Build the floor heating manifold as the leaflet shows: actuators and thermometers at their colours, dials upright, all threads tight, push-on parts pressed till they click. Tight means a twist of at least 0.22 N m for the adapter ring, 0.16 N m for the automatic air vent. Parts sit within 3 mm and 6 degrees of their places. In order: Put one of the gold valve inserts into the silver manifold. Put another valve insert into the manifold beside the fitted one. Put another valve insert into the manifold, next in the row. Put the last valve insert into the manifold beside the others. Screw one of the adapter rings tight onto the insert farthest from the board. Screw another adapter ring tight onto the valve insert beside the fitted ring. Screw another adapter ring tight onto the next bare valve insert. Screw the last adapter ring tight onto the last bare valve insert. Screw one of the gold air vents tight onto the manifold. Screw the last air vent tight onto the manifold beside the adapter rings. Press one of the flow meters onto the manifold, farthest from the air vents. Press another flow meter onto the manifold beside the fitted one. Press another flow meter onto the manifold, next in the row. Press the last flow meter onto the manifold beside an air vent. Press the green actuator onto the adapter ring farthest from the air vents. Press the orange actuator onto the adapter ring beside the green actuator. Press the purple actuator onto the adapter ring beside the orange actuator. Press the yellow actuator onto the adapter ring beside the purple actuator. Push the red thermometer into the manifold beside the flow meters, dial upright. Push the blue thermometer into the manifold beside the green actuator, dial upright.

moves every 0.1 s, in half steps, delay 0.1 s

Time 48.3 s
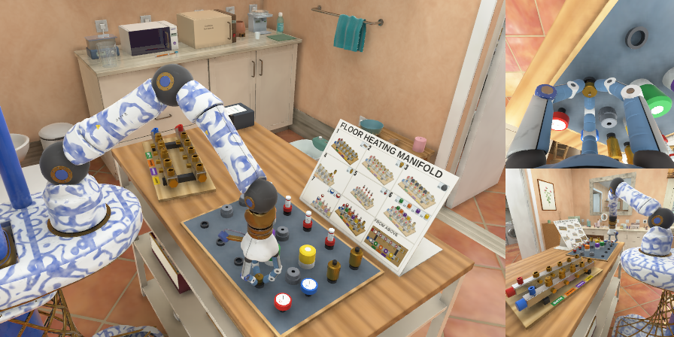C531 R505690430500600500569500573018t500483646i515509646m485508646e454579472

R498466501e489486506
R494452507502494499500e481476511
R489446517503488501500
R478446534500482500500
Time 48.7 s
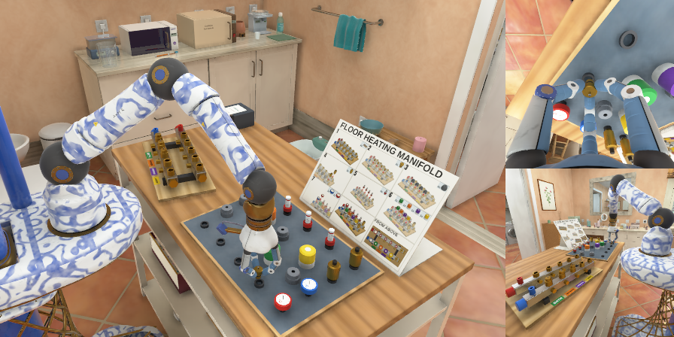C531 R504682431500600500567500575018t500483646i515509646m485508646e451576474

R466450551498478501500i491495496m510494495
R455458568498474501500t500508497i490494495m512493494
R447468582501472502500t500509496i488494494m513492493
R443478587501470502500m514492493
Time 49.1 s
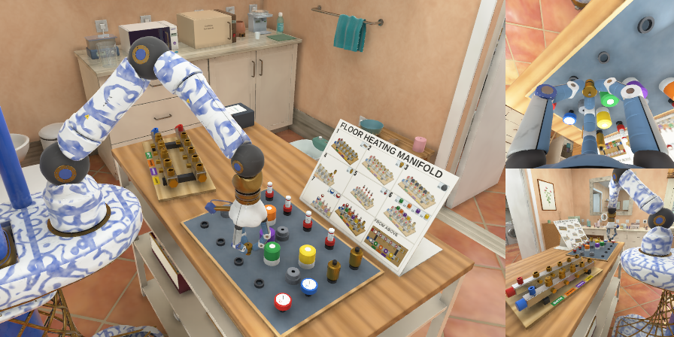C531 R496673443501600500553500585018t500483646i515508646m485508646e441566479

R441484588501470502500e434462529
R441488588501472502500e437468526
R441490588501472502500t500510496e439470519
R441492588501470502500
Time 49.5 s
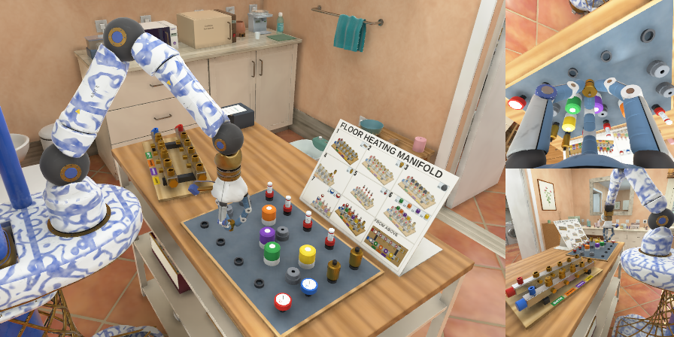C531 R484670462500600500534500594018t500483646i515508646m485508646e426557484

R441492588501470502500
R441492588500470500500
R441492588500470500500t500508496i489494494m512493493
R441492588501472502500t500507497i490495496m511494494
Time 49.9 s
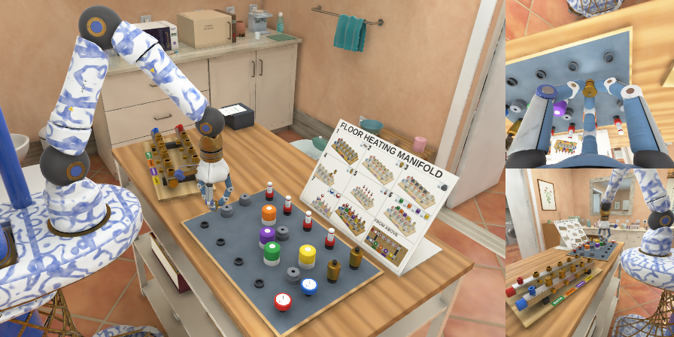C531 R472668481501600500512500599017t500484646i515509646m485508647e413551486

R441492588501472502500i491495496
R441490588501472502500i490494495e460490507
R441490588501470502500i491495495e462494508
R443492587501470502500t500506497i491496496m509494495
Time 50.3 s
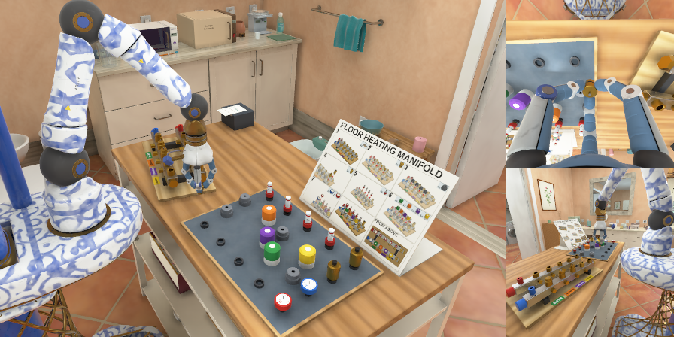C531 R460666500500600500491500600018t500483646i515508646m485508646e403548486

R443492587501472502500t500507497i490495495m511494494
R441492588501472502500t500508496i488494494m512493493
R441492588502472499500t500510495i487494493m514492492
R442492586502470499500
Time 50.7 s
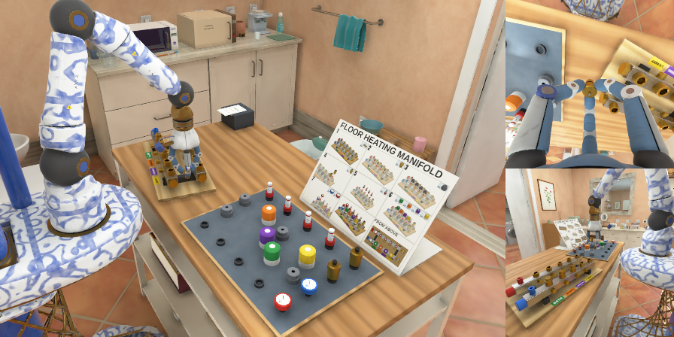C531 R448665520500600499470501595018t500483646i515508646m485508646e397547488

R442492586503470501500
R441492588501470502500t500509496
R441494588501472502500
R445500582501476502500e480514537
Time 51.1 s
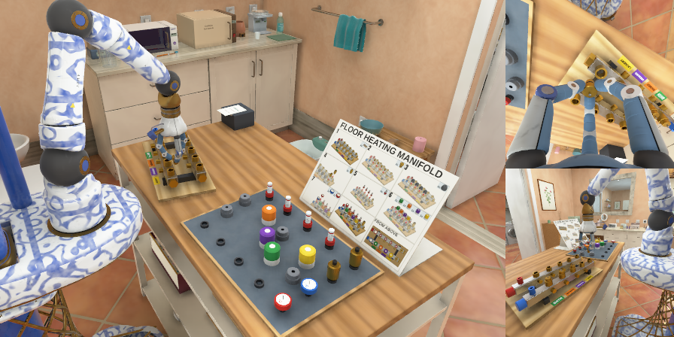C531 R436663539500600499450501587017t500484646i514509646m485508646e393548492

R453506573503482501500t500508497i489494495m512493494
R463516556503490501500t500507497i490495495m511494494
R477522534i491495496m510495495
R491516516t500508496i490495495m512494494
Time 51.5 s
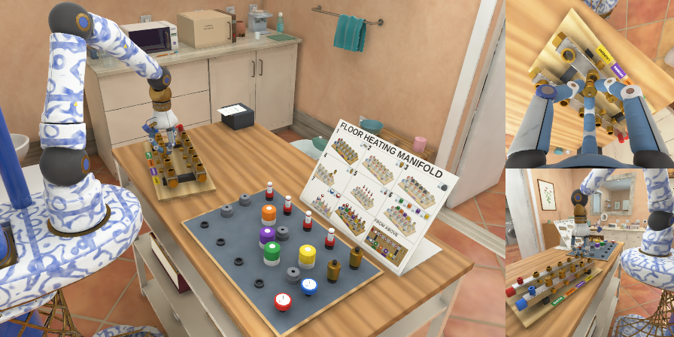C531 R427666553500600499441500581018t500483646i515509646m485508646e390552500

Rt500507497i491496496m510494495
Rt500506497m510495495
R499498498
R499500498
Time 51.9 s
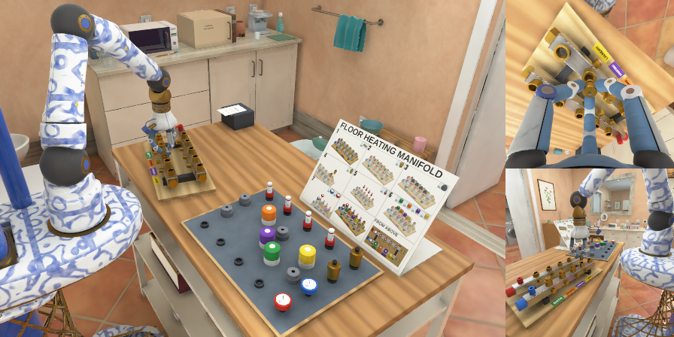C531 R426667554500600500441500581018t500483646i515509646m485508646e390553502

R501510497
R501518497499500498500
R502526499
R500528500
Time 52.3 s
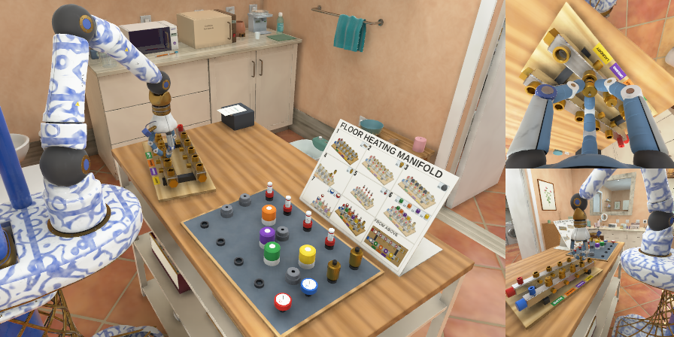C531 R426670554500600500441500581018t500483646i515509646m485508646e390553503

R500524500
R500518500
hold
hold
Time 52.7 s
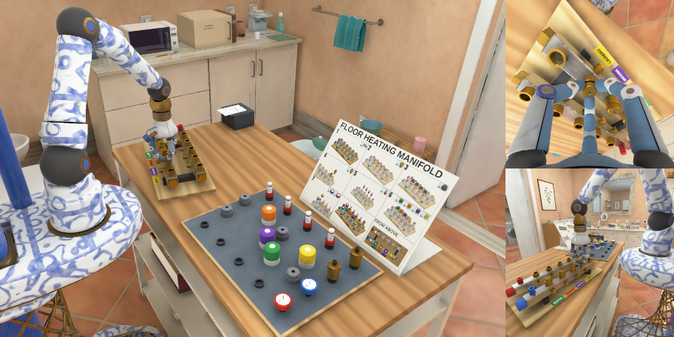C531 R426675554500600500441500581018t500483646i515509646m485508646e391555507

hold
R500500500t500505498i494497497m507496496
R500500500498500501500t500502499i498499499m503499499
Rt500499500i501500500m499500500
Rt500498500i501501500m499500500
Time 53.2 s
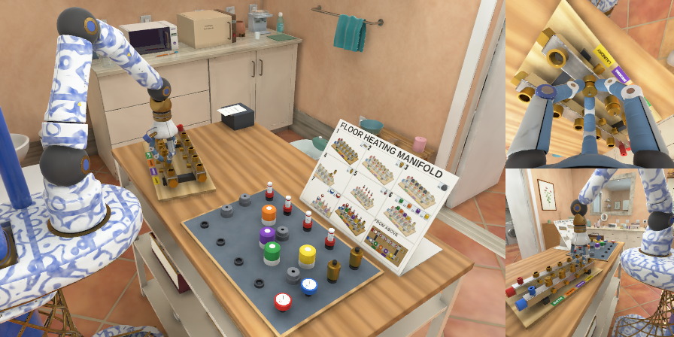C531 R426675554500600499441501581019t500483646i515509646m484509646e391555507

Rt500498500i501501500m498501500
Rt500498500i502501500m498501500
Rt500495500i505503500m495503500
Rt500494500i506503500m494504500
Rt500495500
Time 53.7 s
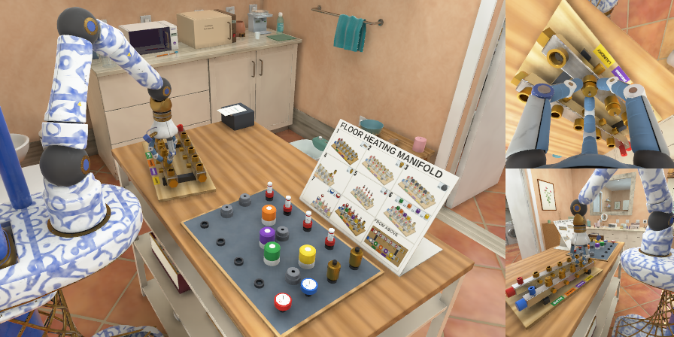C531 R426675554500600499441501581028t500478646i519511646m481511647e391556507

hold
Rt500498500
hold
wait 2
R501476497
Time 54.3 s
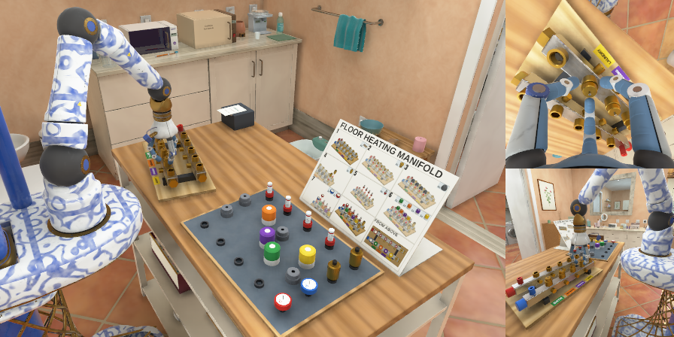C531 R426675554500600499441501581037t500473646i523513646m477513647e391556507

R507454495500502500500t500497500i503502500m497502500
R525454486500508500500t500495500i505503500m496502500
R547468478500514500500
R571486467500522500500m498501500
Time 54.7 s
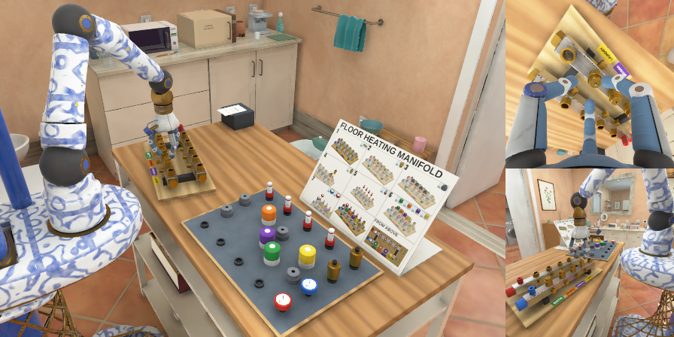C531 R430667552500600499444501583044t500470646i526515646m474515647e391553502

R588500456500526500500e527504505
R597512451500528500500
R597518451500528500500
R597522451500528500500
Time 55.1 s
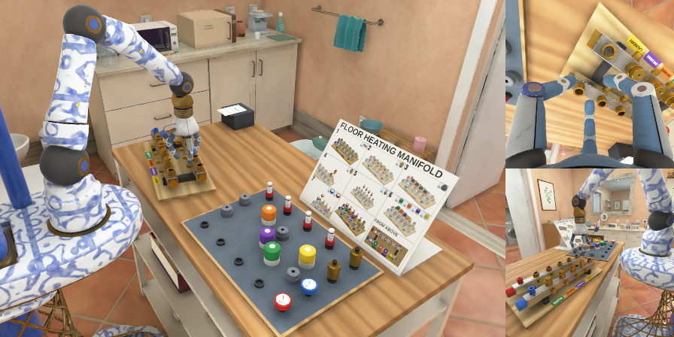C531 R448668542500600500461500592047t500468646i528516646m473515647e397553502

R598522453500528500500
R598522453501528497500
R595522452501528497500
R594522450499530498500e557534515
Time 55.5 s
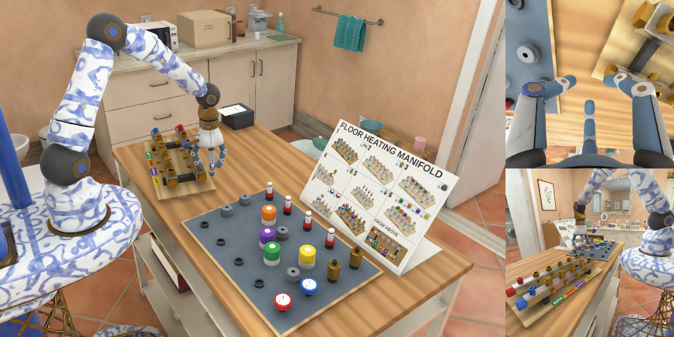C531 R469672531500600500481500598047t500468646i528516646m473516647e409558505

R595524452500528500500e559540516
R588528456502526499500
R579532460501524497500
R557534470499516498500
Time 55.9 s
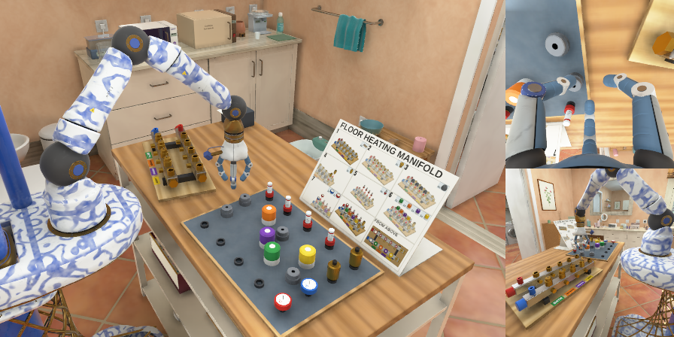C531 R488678521499600500501500600047t500468646i528516646m473516647e422566508

R536534482499508498500
R516522492
hold
hold
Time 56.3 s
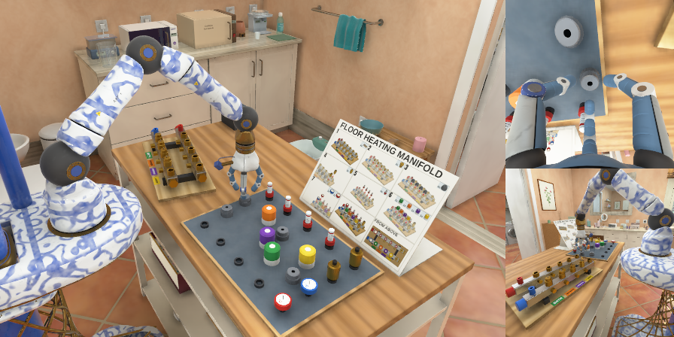C531 R495684518500600500506501600047t500468646i528516646m473516647e430572509

hold
R501508502
R501518502
R501526502
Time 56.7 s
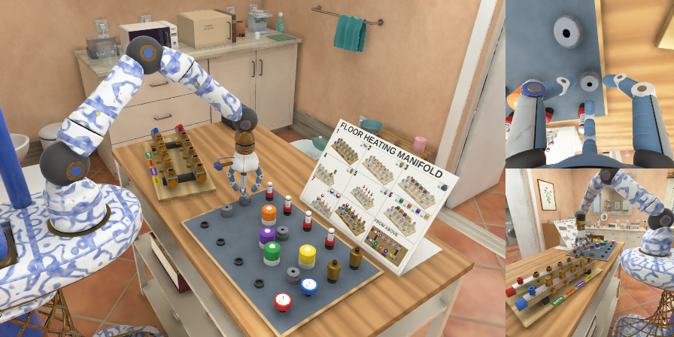C531 R495685518500600500506500600047t500468646i528516646m473516647e430573509

R500530500502500499500
R497520499
hold
hold
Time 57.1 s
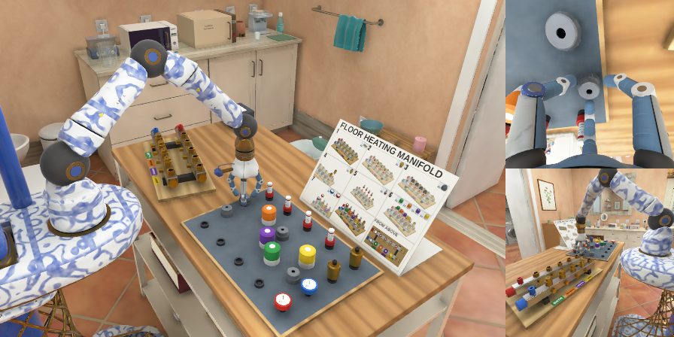C531 R495690518500600500506500600047t500468646i528516646m473516647e432575509

Rt500502500i498499500m503499500
Rt500504500i496498500m505497500
hold
Rt500504500i496498500m505497500
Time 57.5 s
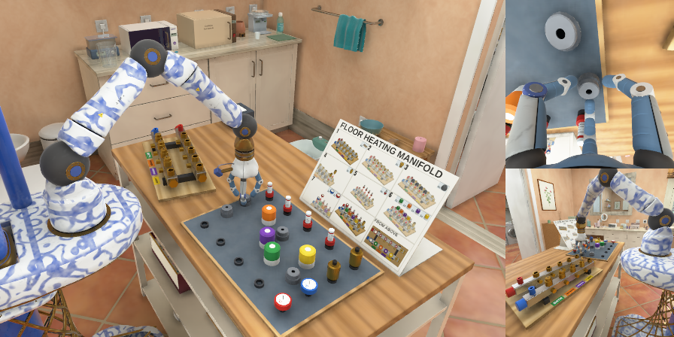C531 R495690518500600500506500600041t500471646i525515646m476514647e432575509

Rt500504500i496498500m505497500
Rm505497500
Rt500504501i496498501m505497500
Rt500501500i496498500m501500499
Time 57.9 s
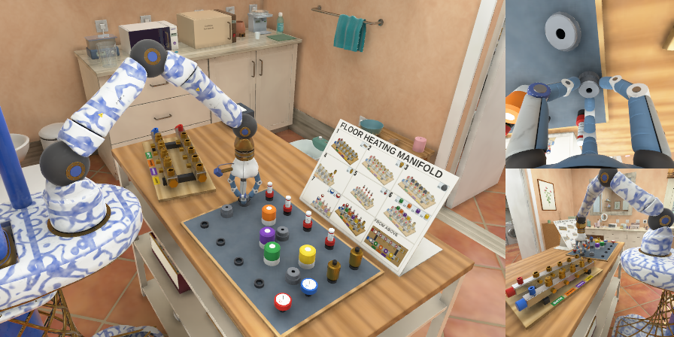C531 R495690518500600500506500600032t500475646i521513646m481511647e432575509

Rt500499500i496497500m500500499
Rt500502499i498499499m503498499
Rt500509497i492495496m511493496
Rt500514495i486492493m517490492
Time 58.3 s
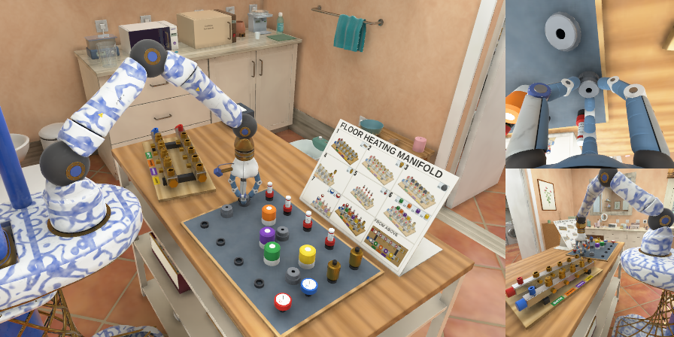C531 R495689518500600500506500600030t500475647i519511647m481511647e432575509

Ri486492493
Ri486492493
Rt500512495i485492493m515490492
Rt500513495
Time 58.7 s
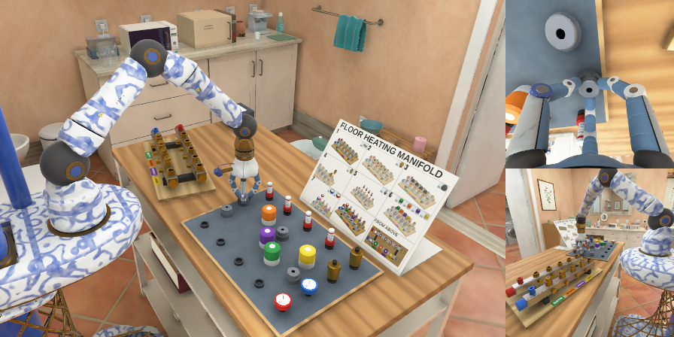C531 R495690518500600500506500600027t500477646i519511646m483511646e432575509

hold
R500498500
R500484500500496500500
R499466503500492500500
R492450507500482500500
R482440515500472500500
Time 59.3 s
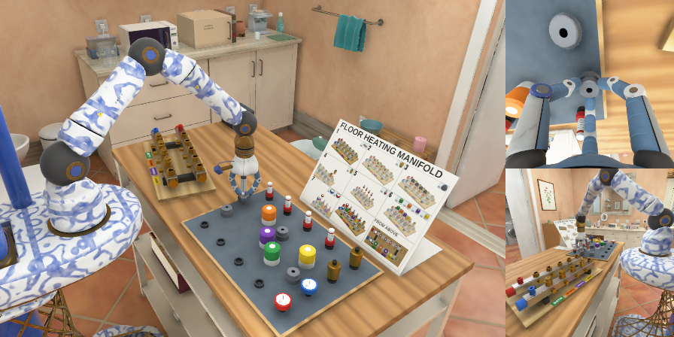C531 R495686518500600501503499600027t500477646i519511646m483511647e431573508

R466436530500462500500m515489492e459464492
R452436543498456501500t500514494i483491491m516487490
R439446555498454501500t500516493i481490490m518486489
R431456562500452500500i480489489m520486488
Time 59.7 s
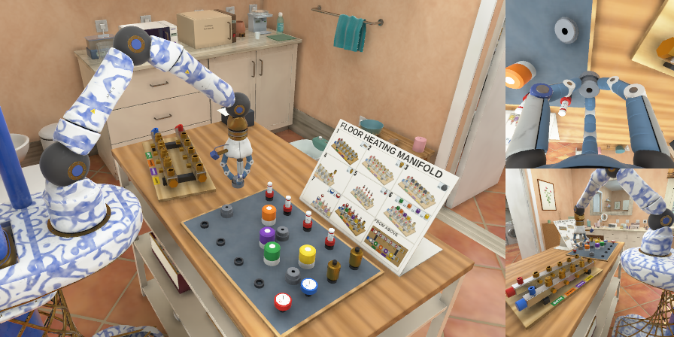C531 R488673524500600500478500597027t500477646i519511646m483510646e422565506

R423468569500450500500
R420476572500448500500
R418484573500448500500
R417486574501448502500e461492510
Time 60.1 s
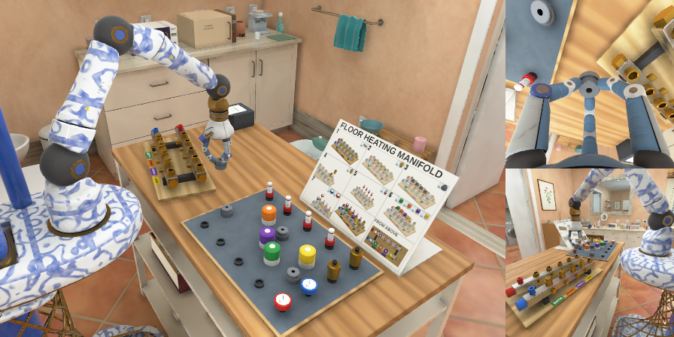C531 R473666539501600500444500583026t500477646i518510646m483510646e412559505

R417488576501448502500
R417490576500448500500
R418490573500448500500
R418488573501448502500
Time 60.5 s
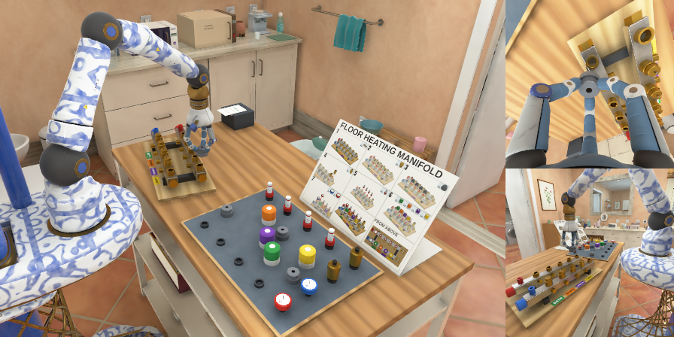C531 R455663555500600500417500555026t500477646i518510646m483510646e405558507

R419488575501448502500
R418488573500450500500
R417488574502448499500e473512525
R417488574503448501500
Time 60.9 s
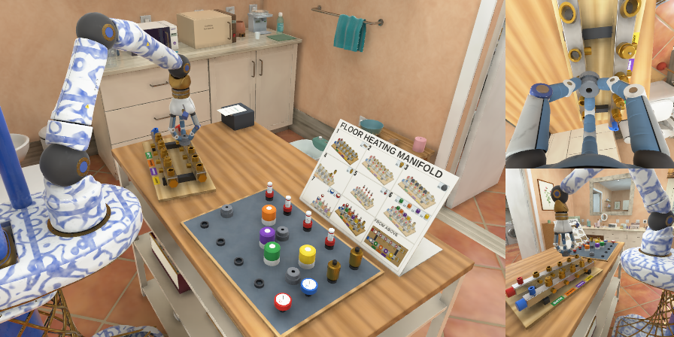C531 R440661569500600500403500525026t500477646i518510646m483510646e400559511

R419490575503448501500
R421492574503450501500
R423496569500454500500
R429502563500460500500
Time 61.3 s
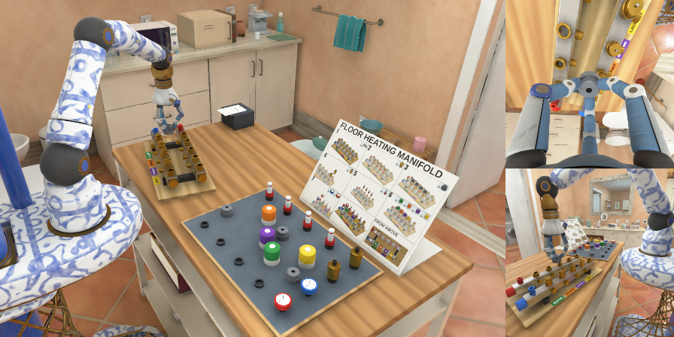C531 R421659588500600500402500482026t500477646i518510646m483510646e396564517

R445514548503476501500
R467522532
R484516514
hold
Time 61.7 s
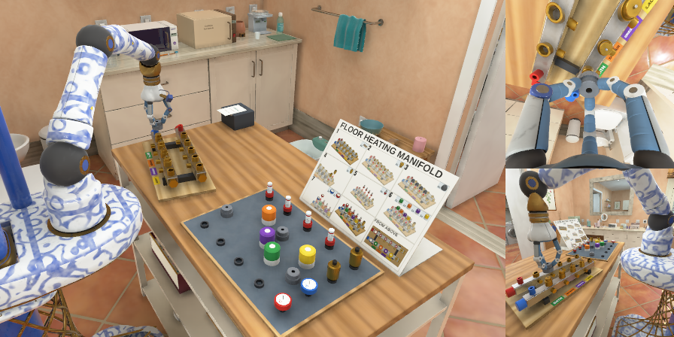C531 R409661599500600500407500463026t500477646i518510646m483510646e393570524

hold
hold
hold
R500498500
R501504502
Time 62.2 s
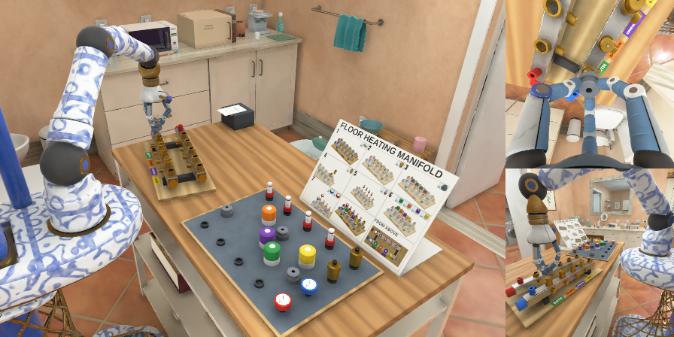C531 R409662599500600501407500464026t500477646i518510646m483510646e393570524

R503514503
R503528503
R503542501e495516515
R500544500
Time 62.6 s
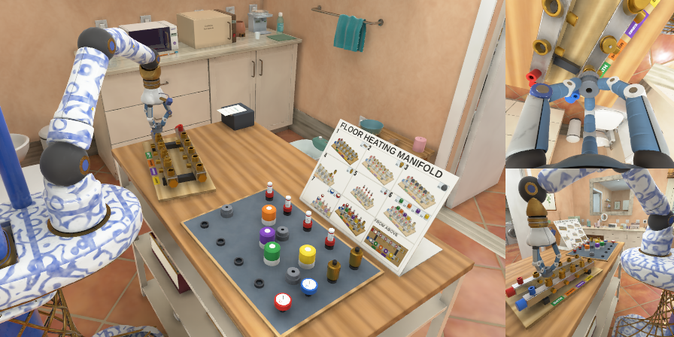C531 R409665600500600500407500464026t500477646i518510646m483510646e393572526

R499536498
R499522498
R500508500
R500502500
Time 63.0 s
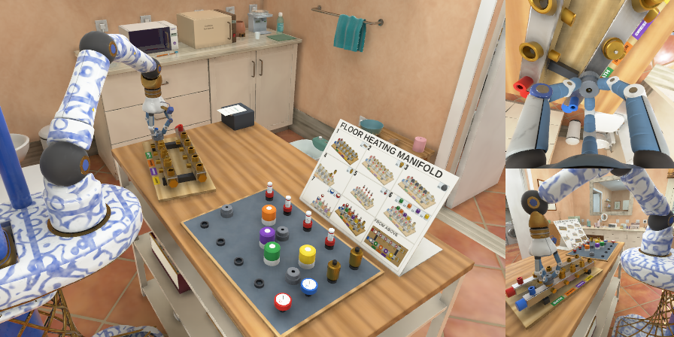C531 R409673600500600500407500463026t500477646i518511646m483510646e393574528

hold
hold
R501502502498546501500
R501502502498590501500
R501502502498610501500
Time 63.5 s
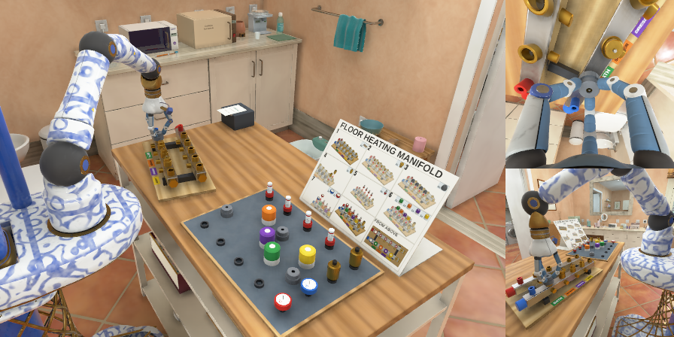C531 R409673600500600500403500475026t500477646i518510646m483510646e392574528

R502502499498612501500
R502502499498612501500t500517492i480491490m519486488e469508507
R502502499498612501500
R500502500498614501500
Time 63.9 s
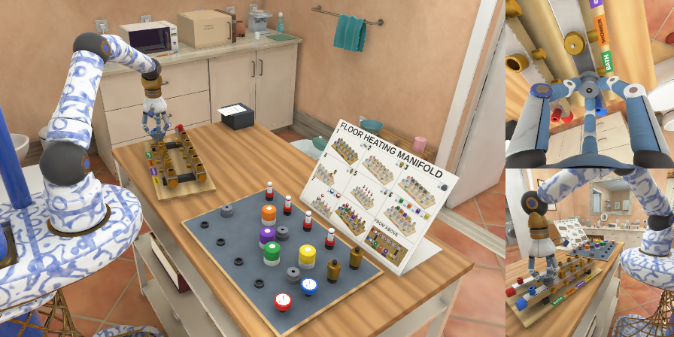C531 R409673600500600500415500552026t500477646i518510646m483510646e387575529

R500502500498614501500
R500504500498612501500e471512509
R500504500498612501500
R500504500498612501500
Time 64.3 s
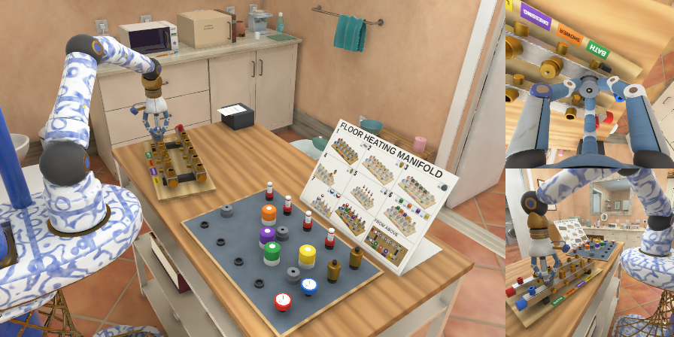C531 R410673600501600501481500598026t500478646i518511646m483510646e381577531

R502504499499612503500
R500504500499612503500e473518508
R500504500498612501500m518485489
R499506498498612501500
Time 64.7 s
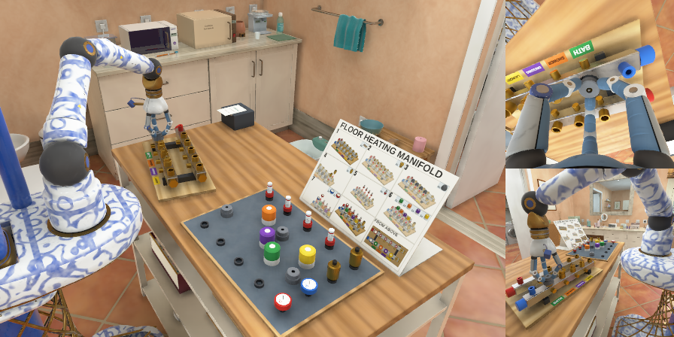C531 R410673600500600501559499581026t500477646i519510646m483510646e376580532

R500506500498612501500
R500506500499612503500e476520509
R500506500499612503500
R500506500498612501500
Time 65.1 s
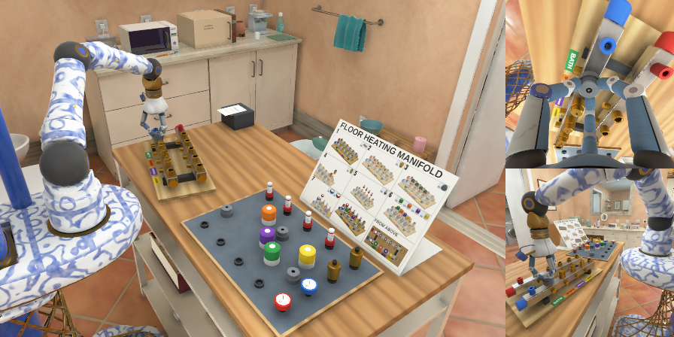C531 R410672600501600500597499523026t500477646i518510646m483510646e371583533

R500506500498612501500
R500506500498614501500e477524507
R500506500498612501500
R500506500498612501500
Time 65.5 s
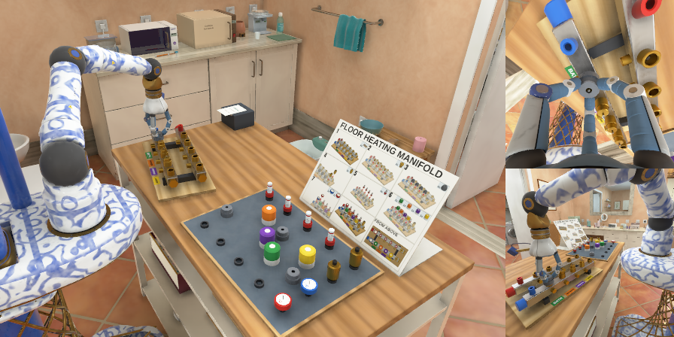C531 R410672599500600500577500436026t500477646i518510646m483510646e366587534

R500508500498612501500
R501508502498612501500e479528508
R501508502498606501500
R501506502500568500500
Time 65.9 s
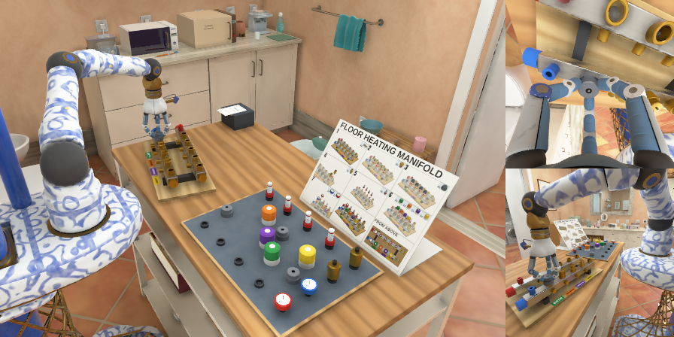C531 R409672599500600500506500400026t500477646i517511646m482509647e362591536

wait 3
Rt500509497i491495496m511492495
Rt500499500i499500500m501500500
Ri501500500m499500500
Rt500498500i501501500m499500500
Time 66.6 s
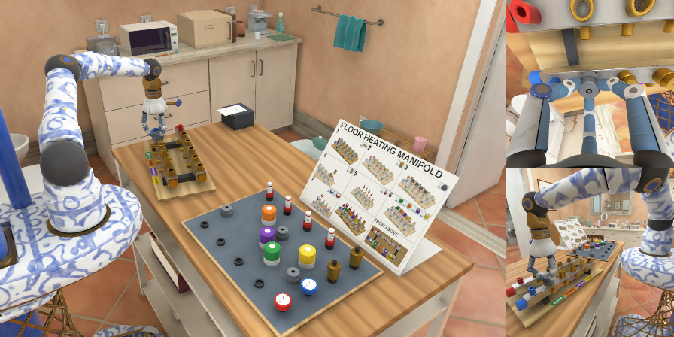C531 R409672600500600501476501403028t500477646i518511646m481510647e361593536

Rt500498500i502501500m499500500
Rt500497500i502501500m498501500
Rt500496500i506503500m493504499
Rm493505499
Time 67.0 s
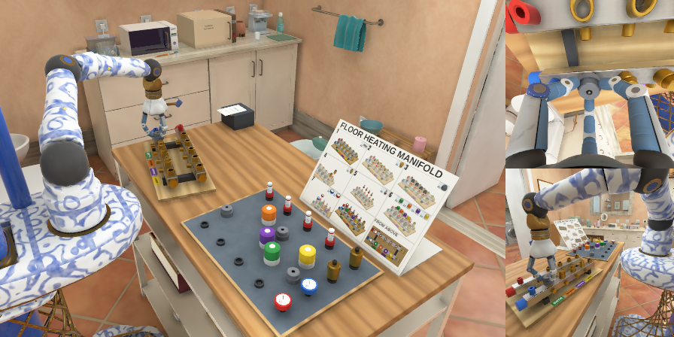C531 R409673600500600501476501403033t500473646i520513646m479511647e361593536

hold
Rm499502500
Rm501500500
hold
R502498499500478500500
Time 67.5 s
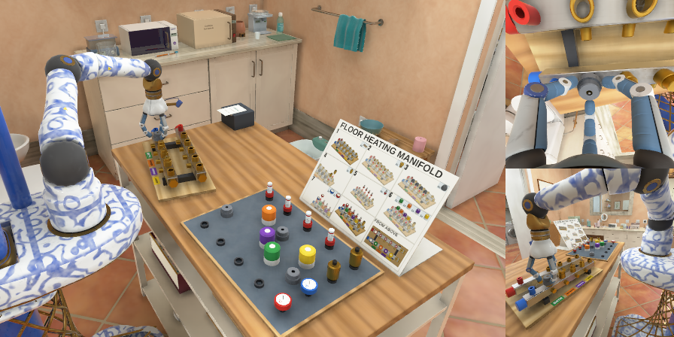C531 R409673600500600501476501403043t500471646i525515646m474515646e361593536

R502496499500436500500
R500494500502404499500
R500494500502394499500e512480493
R500496500502394499500
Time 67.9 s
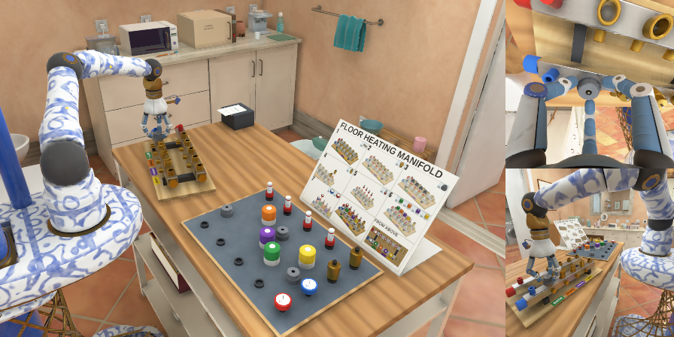C531 R410673600500600500517500401043t500471646i525515646m474515646e363590535

R500498500502394499500
R500498500502394499500e518482496
R500498500502392499500
R501498502502392499500
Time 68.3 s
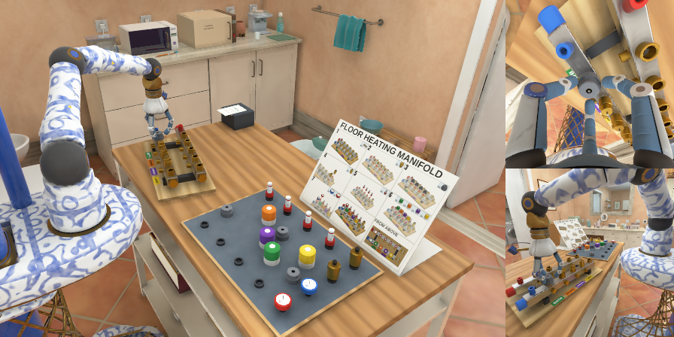C531 R409672600500600500581500442043t500471646i525515646m474515646e366586534

R502500499500394500500e520486497
R502498499502394499500
R498500501503394501500
R500498500501394502500e522488496
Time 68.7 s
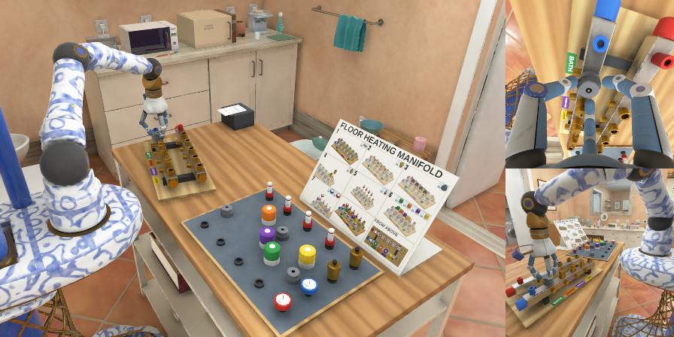C531 R410672600501600500598499518043t500471646i525515646m474515646e371583533

R500498500500394500500
R498498501502394499500
R498498501502394499500
R500500500502394499500
